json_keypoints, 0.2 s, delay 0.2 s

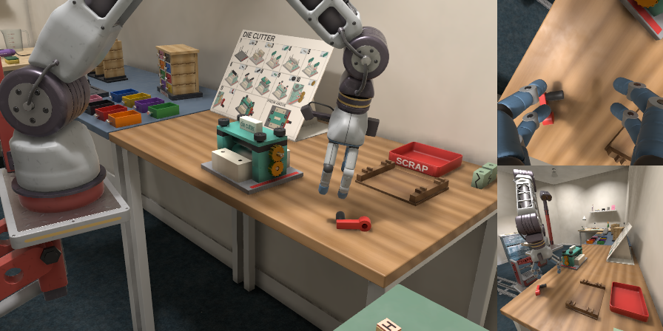R 761 -275 899, -3 19 -98, 68 72 12, 82, tips 18 -49 147, 18 49 147, -18 49 147, -18 -48 146. Base. Camera 182 -938 1279, 46 80 -38, 87 -50 0
{"arm": {"points": [764.1, -297.2, 1017.0, 726.3, -311.3, 893.2, 795.8, -238.2, 905.2], "thumb": [18.4, -48.6, 146.5], "index": [18.4, 49.1, 146.5], "middle": [-18.4, 48.7, 146.9], "ring": [-18.4, -48.5, 146.3]}, "base": [0.0, 0.0, 0.000]}

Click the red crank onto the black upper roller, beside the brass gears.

{"arm": {"points": [766.4, -308.8, 1015.7, 753.4, -344.1, 891.0, 774.9, -245.9, 901.9], "thumb": [18.4, -48.7, 146.5], "index": [18.4, 49.3, 146.5], "middle": [-18.4, 49.3, 146.8], "ring": [-18.4, -48.6, 146.2]}}
